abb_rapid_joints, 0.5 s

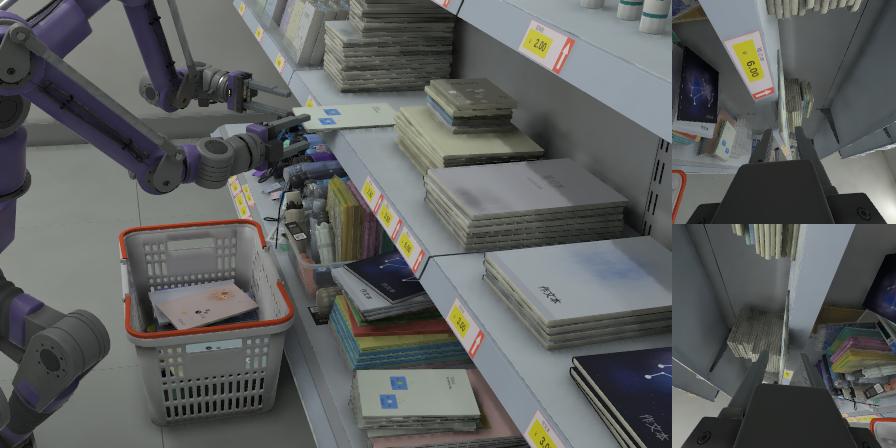R joints -58 61 128 95 23 -19, 304 611 476, 16 99 -1, 1 -1 -100, 44. L joints 87 59 150 102 88 0, 182 724 480, 100 -1 -3, 3 1 100, 32. Torso joints 18. Camera 1156 -721 1040, -45 78 -43, 86 52 3
T_ROB_R: MoveAbsJ [-58.2,60.8,128.1,94.7,23.1,-18.7], vmax, fine, tool0;
T_ROB_R: g_MoveTo 43.6;
T_ROB_L: MoveAbsJ [87.3,58.6,150.0,102.1,88.2,-0.2], vmax, fine, tool0;
T_ROB_L: g_MoveTo 31.6;
Set_torso [18.3];

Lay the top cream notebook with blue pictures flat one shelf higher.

T_ROB_R: MoveAbsJ [-52.8,49.6,135.1,93.7,28.6,-17.6], vmax, fine, tool0;
T_ROB_L: MoveAbsJ [83.2,38.4,138.6,86.9,74.6,4.5], vmax, fine, tool0;
